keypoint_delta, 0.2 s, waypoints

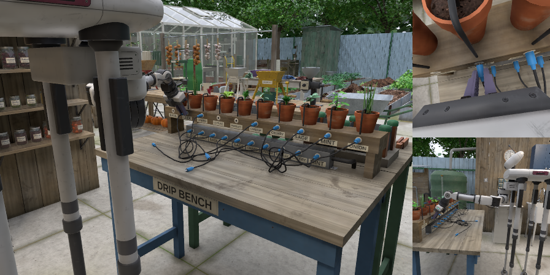R -122 298 1606, 36 84 41, 75 0 -66, 12. Base. Camera 438, 0 26 97, 100 1 0

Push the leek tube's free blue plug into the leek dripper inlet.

R503501504511498495493498511 B500500500
